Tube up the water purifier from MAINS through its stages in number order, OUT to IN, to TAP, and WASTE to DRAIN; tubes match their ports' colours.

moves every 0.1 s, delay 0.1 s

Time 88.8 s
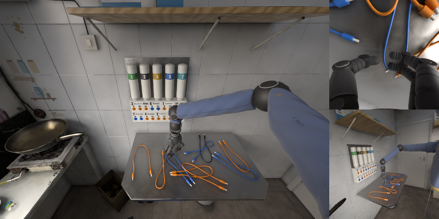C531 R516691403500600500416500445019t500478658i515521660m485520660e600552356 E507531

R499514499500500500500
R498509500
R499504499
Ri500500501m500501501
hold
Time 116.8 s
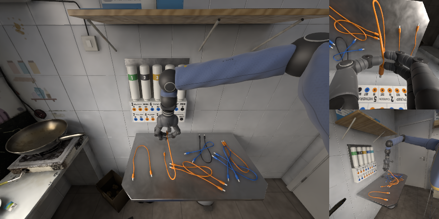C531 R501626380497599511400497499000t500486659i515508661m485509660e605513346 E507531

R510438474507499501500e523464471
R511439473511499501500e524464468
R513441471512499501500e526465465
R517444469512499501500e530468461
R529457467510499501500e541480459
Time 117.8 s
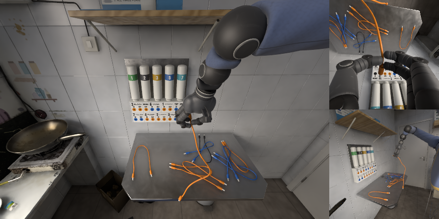C531 R526585357490594534401492493000t500486659i515508661m485509660e638485309 E507531

R484541551489499501500e484531539
R483540552491499501500e482532539
R484538550492499502500e481531536
R485537548494500502500e479531534
R485538549496500502500e476531533
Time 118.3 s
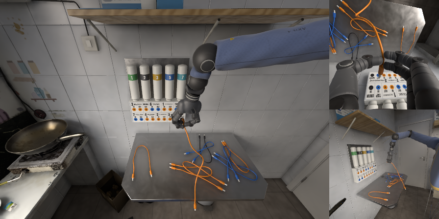C531 R522607381487598515401488493000t500486659i515508661m485509660e629498325 E507531

R484539550e476531531
R483539550500499501500e474531530
R483539550e474534529
R486537548502500501500e477538526
R488534543
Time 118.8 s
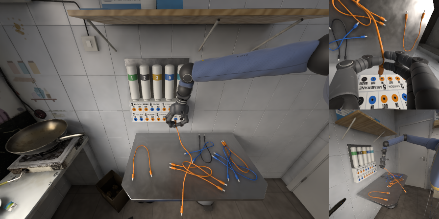C531 R514630410485598509401486493000t500486659i515508661m485509660e612518344 E507531

R491526534
R493517524
R495511516
R496507510
hold
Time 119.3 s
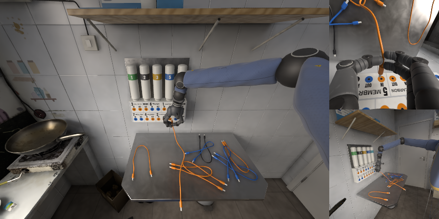C531 R510641424485598510401485493000t500486659i515508661m485509660e605525349 E507531

Rt500503499i500497498m500499499
hold
hold
hold
hold
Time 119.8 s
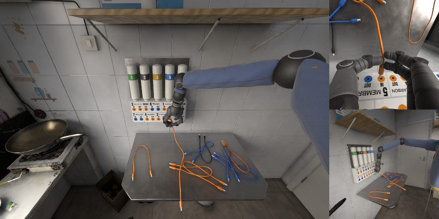C531 R510642426485598511401485493001t500486659i515508661m485509660e605526350 E507531

R498500501
R498501504
R497503507
R496504509
R495505510
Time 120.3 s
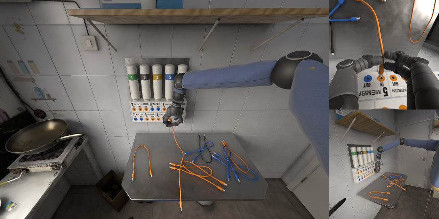C531 R510643428485598511401485493001t500486659i515508661m485509660e603527351 E507531

R495504511
R496502508
R497500504e493501503
R498499501
hold
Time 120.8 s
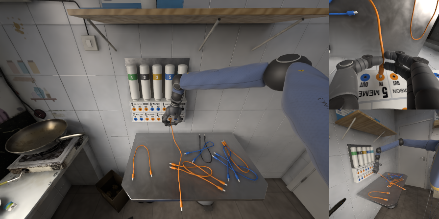C531 R508646433485598511401485493001t500486659i515508661m485509660e599529352 E507531

hold
hold
hold
hold
R498501501
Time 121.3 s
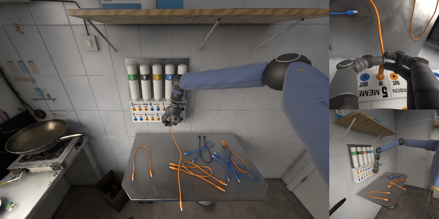C531 R508646433485598511401485493001t500486659i515508661m485509660e599528353 E507531

R498503503
R498503503
hold
hold
hold
hold
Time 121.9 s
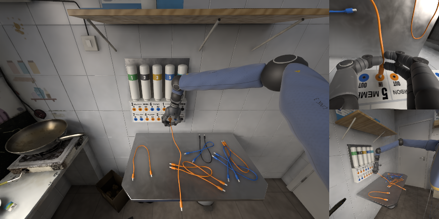C531 R508648434485598511401485493001t500486659i515508661m485509660e598529353 E507531

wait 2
R500498500
R500499501
R499500502
R498501502
R498500502
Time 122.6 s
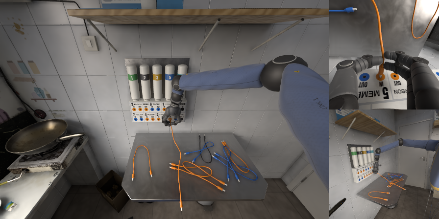C531 R508648435485598511401485493001t500486659i515508661m485509660e598530353 E507531

R498500501
R499500502
R500499502
R500497502
R501496503i500496498m500498499
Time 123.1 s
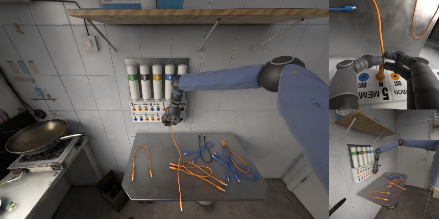C531 R508649436485598511401485493001t500486659i515508661m485509660e597530354 E507531

R501495503
Rt500504498i500495498m500497499
Ri500495497
Rm500496498
hold
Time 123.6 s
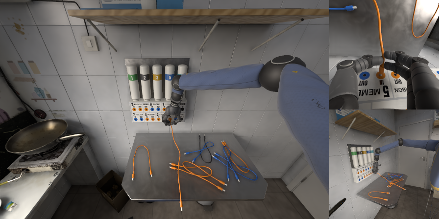C531 R508648437485598511401485493000t500486659i515508661m485510661e597530354 E507531

hold
R499501503
R500502504
R500499505
R500495506
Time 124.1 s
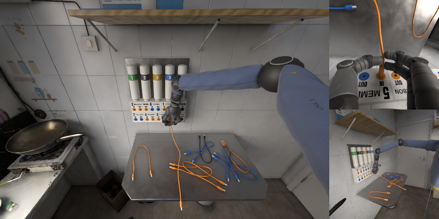C531 R508649437485598511401485493000t500486659i515508661m485509660e597531354 E507531

R499497506
R500500506
R500500506
R500499507t500504498
R500498505t500502498i500498498m500499499
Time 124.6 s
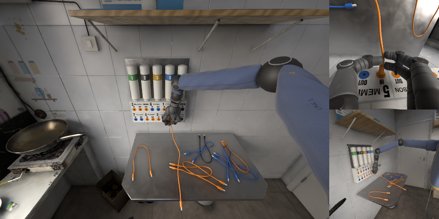C531 R508648439485598511401485492000t500486659i515508661m485510660e596531355 E507531

R500498503501500499500t500498500i500504499m500503500
R501498502504496494500t500496500i500508499m500506500
R501499499508492488500i500507499m500505500
R500499495512488485500t500497500i500506499m500504500e477479501
R500498494513485483500t500499500i500504500
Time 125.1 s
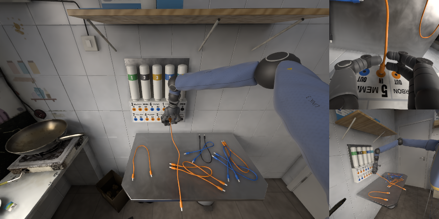C531 R509649438494598518401497484010t500483658i515515660m485515660e592528354 E507531

R501497495510481484500i500501500m500501500
R501499498505480486500i500499500m500499500
R501500500502482489500m500499500
R501500501501487492500i500498500
R500499500501493496500
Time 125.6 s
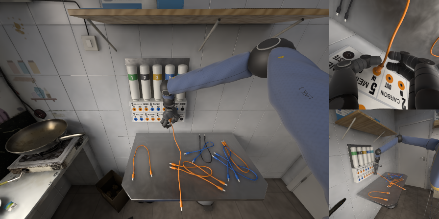C531 R511648438509594532414524454012t500482658i515518660m485516660e583518354 E507531

Ri500497500
hold
Ri500496499
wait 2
R498498500t500505500i500499500m500495500
hold
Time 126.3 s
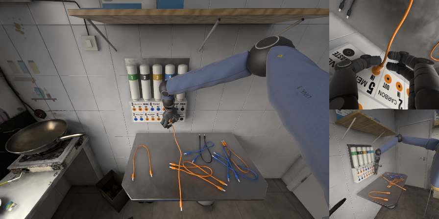C531 R511648438510594533417526451011t500482658i515517660m485516660e581517354 E507531

R498498503m500495500
R499498506t500504500i500499499m500495500e495502502
R499498508t500499500m500495500
R498498508m500495500
R498498509t500502498i500495498m500497498
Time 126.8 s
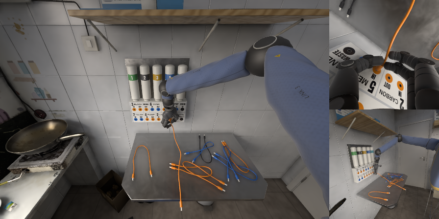C531 R510648440510594533417526451004t500488658i515519661m485510660e580517355 E507531

R499498511t500510494i500489495m500491494
R500499511t500517490i500483491m500485490
R500499511t500517489i500483491m500482490
R500499510i500486493
R500499508t500514491
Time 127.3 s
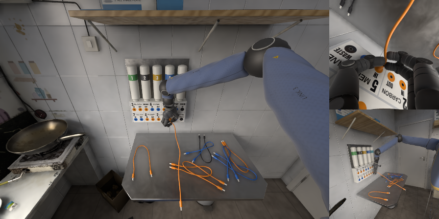C531 R511648443510594533417526451000t500491655i515513657m485512659e579518356 E507531

hold
R500499509
hold
hold
R499499503
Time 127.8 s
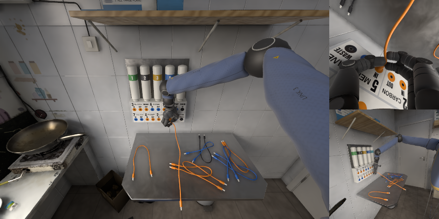C531 R511648443510594533417526451000t500492655i515513657m485513659e579518356 E507531

R499499498
R499499497t500508494i500492496m500487493
Rt500496500i500501500m500500498
Rt500487503i500507502m500508500
Rt500486504i500508502m500510501
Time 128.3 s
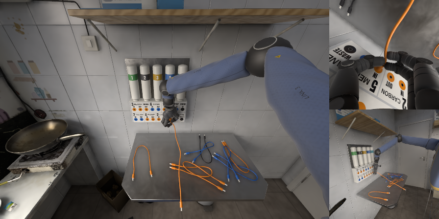C531 R511648441510594533417526451005t500487656i515517659m485513658e580517354 E507531

Rt500489503i500506502m500509502
Rt500496501m500504501
hold
R499497497t500501499
R499486489i500499500
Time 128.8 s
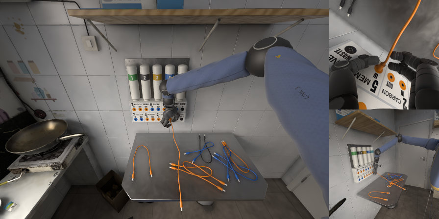C531 R511648441510594533417526451022t500477659i515523661m485521660e580517354 E507531

R499474477t500501500e509481491
R500468460500499500500i500498499e516473486
R500472445499497500500i500498499e522474484
R503481439498488500500e533481483
R504492438496478501500e542487481
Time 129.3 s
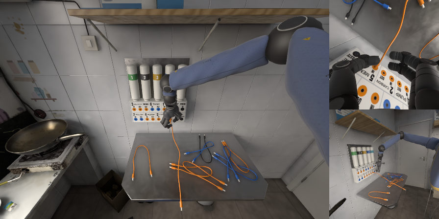C531 R511635422508594533419526448020t500478659i515521660m485521660e588506348 E507531

R505500442495469501500e547494481
R505504448494464501500e545499482
R504507451494462500500e541502484
R503510452494462500500e535505486
R503513452494461499500e529507489
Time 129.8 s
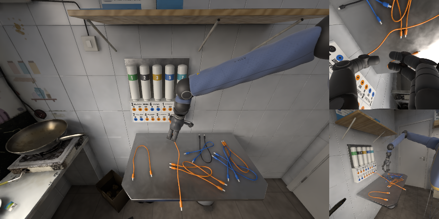C531 R514637394490596525463520409020t500478659i515521660m485521660e609501338 E507531

R503516453494461498500e523507492
R503518455494462498500e514508496
R503520456494462497500e507507500
R503521455495461497500e499506503
R503521455496462496500e494503505
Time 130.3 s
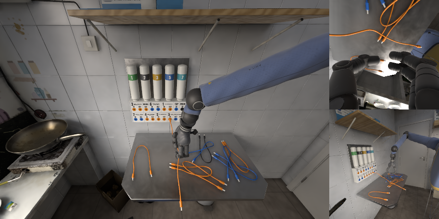C531 R516646370483598506532511406020t500478659i515521660m485521660e618502335 E507531

R502520455497462496500e488502507
R502520456498462496500e484501509
R502520456498462495500e483508513
R503521455499464495500e488521516
R503523450499468496500e487522516
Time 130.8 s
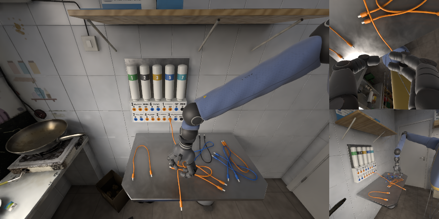C531 R518658346492599493586504449020t500478659i515521660m485521660e611503339 E507531

R504524447500476497500
R503519456500487498500
R501513468500495499500e499521509
R500506484e505517505
R500502495e505509501
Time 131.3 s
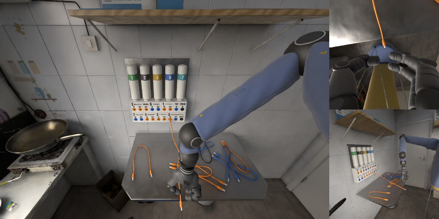C531 R520669324498600492597500478020t500478659i515521660m485521660e605515347 E507531

R499499499e504503499
hold
hold
hold
R499509508506496498500
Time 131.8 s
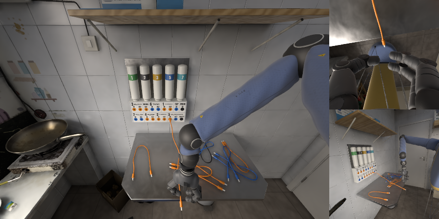C531 R520669323498600491597500477020t500478659i515521660m485521660e605515347 E507531

R498519516513491497500
R497526520520487497500e477528518
R498528521523485498500e485546518
R499529518521487499500e501560515
R500528514516490499500e505558511
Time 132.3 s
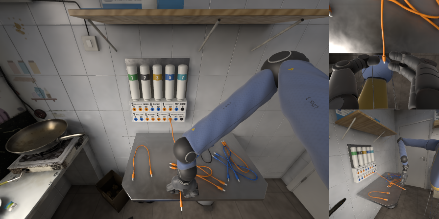C531 R520680333501598519600500497020t500478659i515521660m485521660e597526354 E507531

R500525508510494500500e505544506
R498519503e509536502
R498514500e514533499
R499510499e513525498
Re510516498
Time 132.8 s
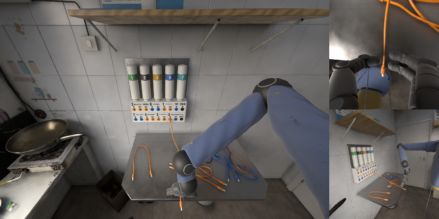C531 R519692337499595530600500504020t500478659i515521660m485521660e600549357 E507531

hold
hold
hold
hold
R499501500
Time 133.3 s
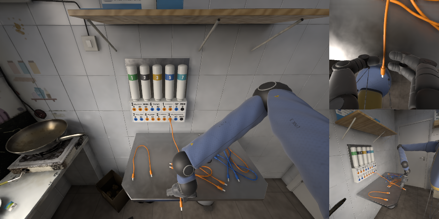C531 R519692337499595530600500504020t500478659i515521660m485521660e601553356 E507531

R499503501
hold
R499500499
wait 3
Rt500504500i500496500m500496500
Ri500495500m500495500
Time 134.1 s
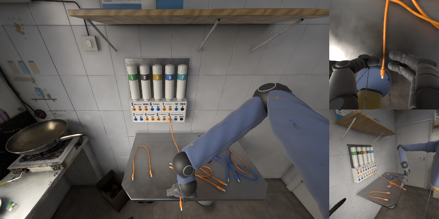C531 R519694337499595530600500504020t500478659i515521660m485521660e601554356 E507531

Rt500504500i500495500m500495500
Rt500503500i500495500m500495500
Rt500503500i500495500m500495500
Rt500503500i500495500m500495500
Rt500504500i500495500m500495500
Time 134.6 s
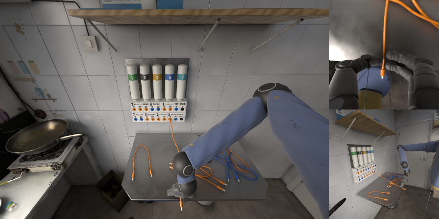C531 R519694337499595530600500504006t500484659i515513660m485513660e601554356 E507531

Rt500504500i500495500m500495500
Rt500504500i500496500m500496500
Rt500505500
Rt500501499i500499499m500499499
R499494499t500502498i500497499m500497499
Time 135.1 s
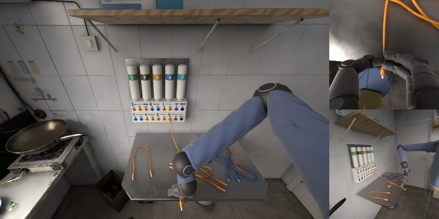C531 R519694337499595530600500504000t500490659i515507660m485507660e601554356 E507531

R499489499t500503498i500496499m500496499
R499482499i500497499m500497499
R499478499t500502499i500498499m500498499
R499476500i500499499m500499499
R499478499t500500501i500501500m500501500
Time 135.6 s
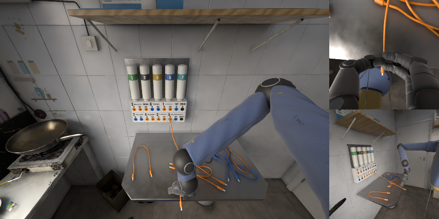C531 R519687337499595530600500504000t500492658i515505659m485505659e601548356 E507531

R499486499t500500501
Rt500500499
R499499500t500501499i500499500m500499500
Rt500502498i500498499m500498499
hold
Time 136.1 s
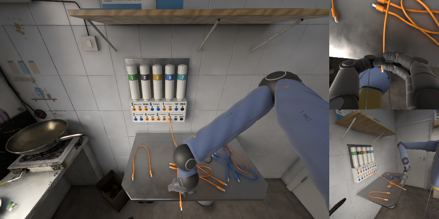C531 R519681337499595530600500504000t500491658i515506660m485506660e602543355 E507531

R499500499t500501500i500499500m500499500
R499501499500500499500e500500500
R499504499e501503500
R498507499t500500499i500500499e504508500
R499511499t500500499m500500499e506513500
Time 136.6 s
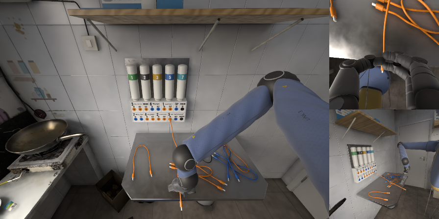C531 R519682337499595530600500504000t500491658i515506660m485506660e601542355 E507531

R499513499e503515501
R499517498t500501500e503518501
R498517499e504517500
R499511499t500494502i500507502m500507502
Rt500480504i500518504m500518504
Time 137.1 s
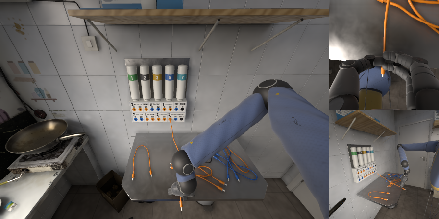C531 R519691337499595530600499504000t500491658i515506659m485506659e600550356 E507531

Rt500472504i500528504m500528504
R499499499t500478503i500524503m500524503
Rt500488501i500515501m500515501
hold
hold
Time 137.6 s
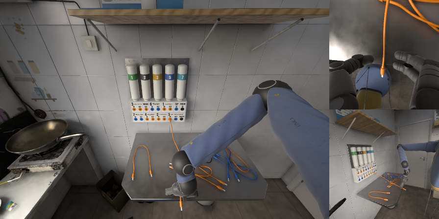C531 R519691337499595530600499504050t500463662i515536664m485536664e600551357 E507531

R499498499
R499493499
R499487499
R499479499
R499474499
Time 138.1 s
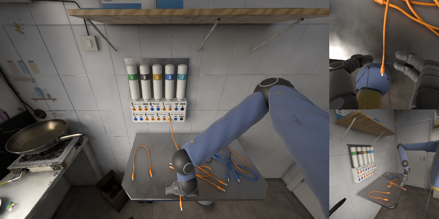C531 R520688337499595530600499504052t500462662i515537664m485537664e600549356 E507531

R498469499
R498467499499500500500t500504496i500496496m500496496
R499469497495500500500t500513496i500488496m500488496e514470489
R500473494490500499500t500511497e521474487
R499483492481500499500i500490499m500490499e534494485
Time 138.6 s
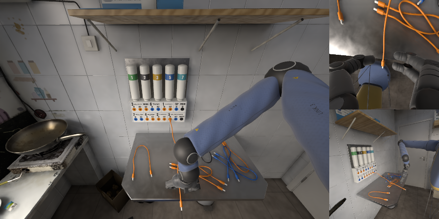C531 R520672336499597526600500504037t500470659i515530661m485530661e603535353 E507531

R498491491472500499500e542516485
R499495486475501499500t500505500i500495500m500495500e532523491
R500497480485501500500t500502500i500501500m500500499
R499499482494500500500t500499500i500499500m500499500
R498499490t500498500
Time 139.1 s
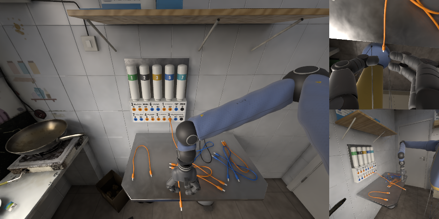C531 R519669328500600492600500503023t500476659i515523660m485522660e615537348 E507531

Rt500501499i500497499m500498500
Rt500501500i500500501m500500501
Rt500503500i500499500m500499500
Rt500501500
R499503501503500500500t500502499i500498499m500498499
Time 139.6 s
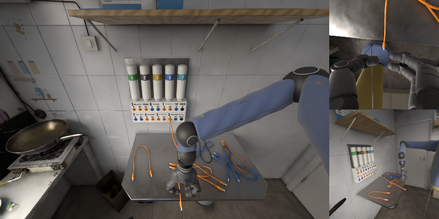C531 R520669327500600491600500503022t500477658i515521660m485521660e616538348 E507531

R499515509511500500500t500501500i500499500m500499500
R499528515519500500500
R499534517524500501500i500501500e481528512
R499535516525499501500e478531513
R499532510517499501500
